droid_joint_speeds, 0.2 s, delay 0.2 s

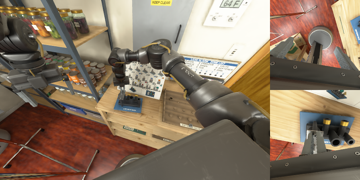R joints 94 5 -110 65 -74 11 160, 610 -100 978, 0 0 -100, -17 -99 0, 9. L joints 150 13 -139 116 -47 46 -165, 437 196 1232, -10 11 -99, 25 -96 -13, 110. Torso joints 819. Head -20 48. Camera 125 -27 1513, 63 -23 -74, -34 -94 0

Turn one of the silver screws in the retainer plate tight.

[0.00, 0.00, 0.00, 0.00, 0.00, 0.00, 0.01, 1.00, 0.00, 0.00, 0.00, 0.00, 0.00, 0.00, 0.00, 0.00, 0.000, 0.00, 0.00]
